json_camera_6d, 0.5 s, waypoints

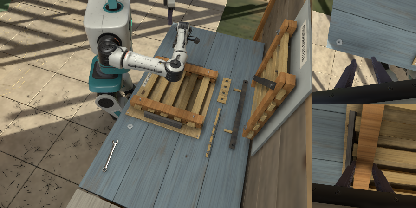R 138 -247 1354, -2 58 81, -36 75 -55, 49. L 95 -579 1521, 0 59 81, 5 81 -59, 48. Base. Camera 1023, 0 -58 -81
{"right": {"position": [0.138, -0.247, 1.354], "rotation": [0.931, 0.308, -0.197, -0.365, 0.753, -0.548], "gripper": 0.049}, "left": {"position": [0.095, -0.579, 1.521], "rotation": [0.999, -0.038, 0.026, 0.046, 0.808, -0.588], "gripper": 0.048}, "base": [0.000, 0.000, 0.000]}

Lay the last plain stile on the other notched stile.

{"right": {"position": [0.135, -0.248, 1.355], "rotation": [0.931, 0.306, -0.200, -0.365, 0.753, -0.548], "gripper": 0.038}, "left": {"position": [0.095, -0.579, 1.521], "rotation": [0.999, -0.038, 0.025, 0.046, 0.808, -0.588], "gripper": 0.048}, "base": [0.000, 0.000, 0.000]}
